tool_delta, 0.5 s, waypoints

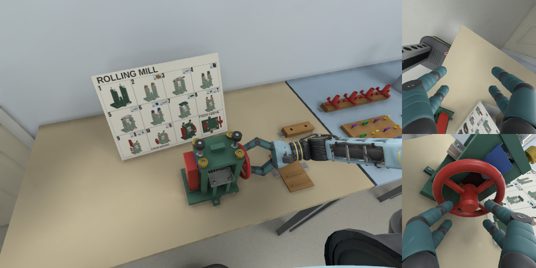R 154 563 347, -95 30 2, -20 -69 70, 49, tips 18 -33 131, 19 32 131, -19 32 131, -19 -38 132. L -459 357 83, 0 100 0, -72 0 69, 72, tips 19 44 131, 19 -44 131, -19 -44 131, -19 43 131. Base. Camera 1481, 0 78 62, 100 0 0

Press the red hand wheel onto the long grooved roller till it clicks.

R525526417540498447530t500485500i500515500m500516500r500489499 L500499500500500500501t500500500i500500500m500500500r500500500 B500500500
